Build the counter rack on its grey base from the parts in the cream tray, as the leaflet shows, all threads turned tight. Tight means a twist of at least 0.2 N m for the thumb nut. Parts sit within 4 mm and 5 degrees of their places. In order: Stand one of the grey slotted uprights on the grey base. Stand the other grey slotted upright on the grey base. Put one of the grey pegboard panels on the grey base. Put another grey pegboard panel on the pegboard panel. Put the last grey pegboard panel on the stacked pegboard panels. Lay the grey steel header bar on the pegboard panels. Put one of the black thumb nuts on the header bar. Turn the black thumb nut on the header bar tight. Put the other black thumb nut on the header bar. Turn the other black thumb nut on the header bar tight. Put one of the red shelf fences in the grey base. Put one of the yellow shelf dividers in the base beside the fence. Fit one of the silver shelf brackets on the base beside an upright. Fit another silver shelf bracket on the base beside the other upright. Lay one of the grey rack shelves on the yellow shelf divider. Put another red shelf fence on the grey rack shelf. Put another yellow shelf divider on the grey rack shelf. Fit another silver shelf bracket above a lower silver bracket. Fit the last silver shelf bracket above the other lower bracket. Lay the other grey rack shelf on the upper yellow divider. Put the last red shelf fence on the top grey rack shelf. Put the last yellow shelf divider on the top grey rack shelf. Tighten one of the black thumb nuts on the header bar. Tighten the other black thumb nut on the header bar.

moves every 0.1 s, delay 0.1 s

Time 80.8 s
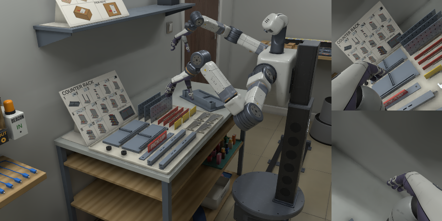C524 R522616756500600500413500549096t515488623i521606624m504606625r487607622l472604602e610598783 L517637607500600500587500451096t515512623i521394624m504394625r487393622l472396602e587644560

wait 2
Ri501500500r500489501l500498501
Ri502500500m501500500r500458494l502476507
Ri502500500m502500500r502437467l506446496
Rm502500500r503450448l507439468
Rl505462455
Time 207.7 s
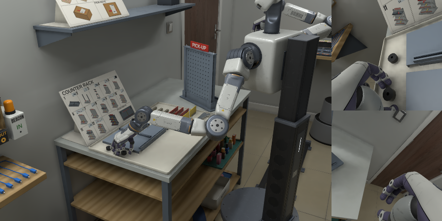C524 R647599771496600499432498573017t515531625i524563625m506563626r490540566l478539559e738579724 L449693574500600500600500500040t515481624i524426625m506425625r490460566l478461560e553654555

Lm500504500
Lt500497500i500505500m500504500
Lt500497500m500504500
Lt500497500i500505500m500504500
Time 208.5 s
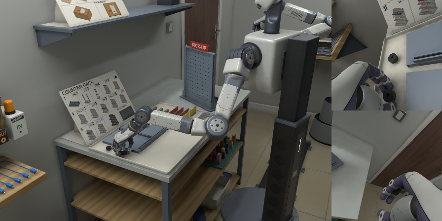C524 R647599771496600499432498573017t515531625i524563625m506563626r490540566l478539559e738579724 L449693574500600500600500500022t515473624i524437626m506436625r490460566l478461560e553654555

Lm500504500
Lt500498500m501500500
Lt500492498i499503499m500501499r500500498l501500499
Lt501490498i499504499m500502499r500500497l501500497
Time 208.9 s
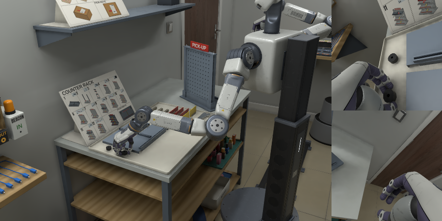C524 R647599771496600499432498573017t515531625i524563625m506563626r490540566l478539559e738579724 L449693574500600500600500500023t515474624i524436626m506438625r490460566l478461560e553654555

Lt500492498
Lt500492498i500504499m500505498r500500497l501500497
Lt501491498i500505499r500500497l501500497
Lt501490497i499505498m500506497r500500497
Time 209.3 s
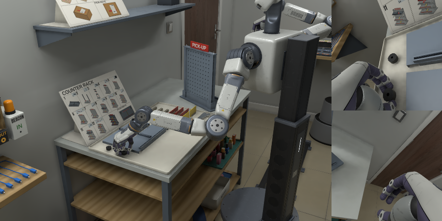C524 R647599771496600499432498573017t515531625i524563625m506563626r490540566l478539559e738579724 L449693574500600500600500500020t515472624i524437625m506438625r490460563l479461556e553654555

Lt501489497i499506498m499507497r500500497l500500498
L500499500t501488497i499506498r500500497l500500498
L500497500l500499498
L500494500t501487497r499499498l500499498
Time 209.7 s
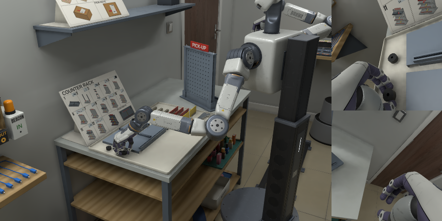C524 R647599771496600499432498573017t515531625i524563625m506563626r490540566l478539559e738579724 L449693574500600500600500500019t515472624i523437625m506439625r491460559l479461554e553654555

L500489500
L500486500i499507498r500499499l500499499
L500487500t501486496r500499499
L500491500m500507497l500499499
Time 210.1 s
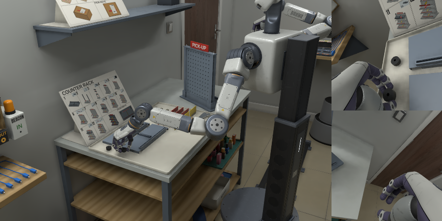C524 R647599771496600499432498573017t515531625i524563625m506563626r490540566l478539559e738579724 L449689574500600500600500500019t515471624i523437625m506439625r490459557l479460552e553653554

L500495500r500499499l500499499
Lr500499499
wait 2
L500498500t501485496r499499499
L499494501499501501500i499508498
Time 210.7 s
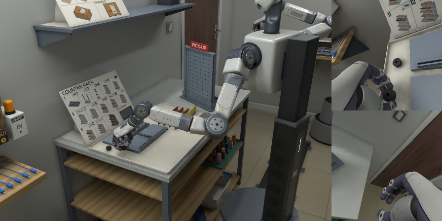C524 R647599771496600499432498573017t515531625i524563625m506563626r490540566l478539559e738579724 L449687574500600500600500500019t515471624i523437625m506439625r490458556l478458551e552652553

L498486503499503501500m500508497
L498479505498505502500t501484496r500499500
L497471508497507502500
L496466510496509503500
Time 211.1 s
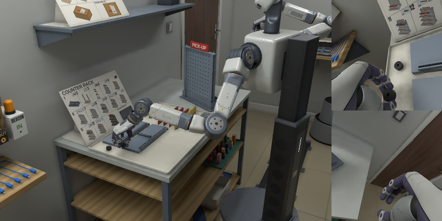C524 R647599771496600499432498573017t515531625i524563625m506563626r490540566l478539559e738579724 L449681576498600498600502496018t515471624i524437625m506439625r490457556l478458551e551650552

L495463510496509502500
L496466509497508502500
L497474506498506502500
L498484504499504501500
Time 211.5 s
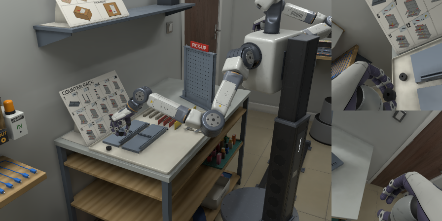C524 R647599771496600499432498573017t515531625i524563625m506563626r490540566l478539559e738579724 L447667579494600493599504484018t515471624i524437625m506439625r490457556l478458551e546645550

L499493502
hold
hold
hold
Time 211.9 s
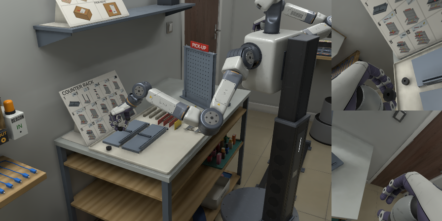C524 R647599771496600499432498573017t515531625i524563625m506563626r490540566l478539559e738579724 L446665580494600493598505482018t515471624i524437625m506439625r490457556l478458551e545644549

B501495499
B503487496
B506478493
B509469491
B511461489
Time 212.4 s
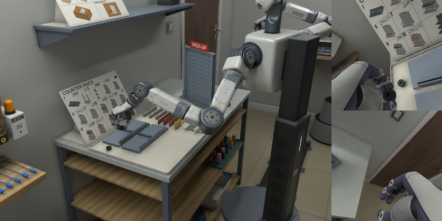C524 R651599774496600499433498574017t515531625i524563625m506563626r490540566l478539559e742579727 L448665586494600493598505481018t515471624i524437625m506439625r490457556l478458551e547644555

B514453487
B516448485
B518442483
B520439481
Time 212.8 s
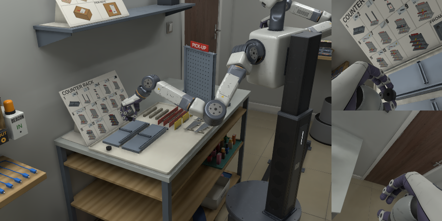C524 R666599792496600499436498577017t515531625i524563625m506563626r490540566l478539559e755579740 L456665610494600493597505477018t515471624i524437625m506439625r490457556l478458551e554644576

B522436480
B524434480
B526434480
B526436481
